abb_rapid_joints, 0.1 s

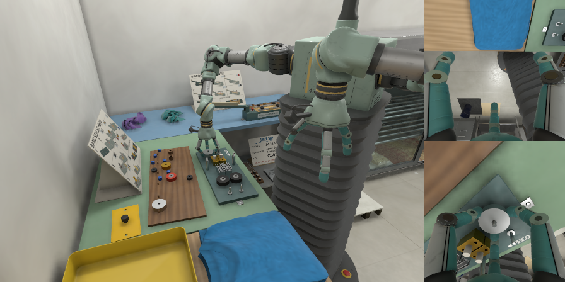R joints 77 94 -129 116 -132 51 31, 203 -506 36, 0 -1 -100, -98 18 0, 48, tips 0 -32 146, 28 16 146, -28 16 146. L joints 99 33 -84 112 -119 120 -50, 436 122 360, 0 0 -100, 0 -100 0, 142, tips 0 82 147, 71 -41 147, -71 -41 147. Torso joints 497. Base. Camera 971 299 674, -63 -63 -46, -69 72 -4
T_ROB_R: MoveAbsJ [76.5,93.9,-128.9,115.6,-132.2,51.4,31.0], vmax, fine, tool0;
T_ROB_R: g_MoveTo 48.0;
T_ROB_R: Set_thumb [0.0,-31.6,146.1];
T_ROB_R: Set_index [28.0,16.4,146.4];
T_ROB_R: Set_middle [-27.5,16.3,146.2];
T_ROB_L: MoveAbsJ [99.4,32.9,-84.2,112.4,-119.3,119.7,-50.1], vmax, fine, tool0;
T_ROB_L: g_MoveTo 142.1;
T_ROB_L: Set_thumb [0.0,82.0,146.6];
T_ROB_L: Set_index [71.1,-41.1,146.5];
T_ROB_L: Set_middle [-71.1,-41.0,146.5];
Set_torso [497.4];
Set_base [0.0,0.0,0.0];

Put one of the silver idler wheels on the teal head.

T_ROB_R: MoveAbsJ [76.6,94.0,-128.7,115.6,-131.9,51.7,30.5], vmax, fine, tool0;
T_ROB_R: g_MoveTo 33.1;
T_ROB_R: Set_thumb [0.0,-26.0,144.6];
T_ROB_R: Set_index [20.4,11.9,144.4];
T_ROB_R: Set_middle [-20.0,12.3,144.2];
T_ROB_L: MoveAbsJ [99.4,32.8,-84.2,112.3,-119.3,119.8,-50.1], vmax, fine, tool0;
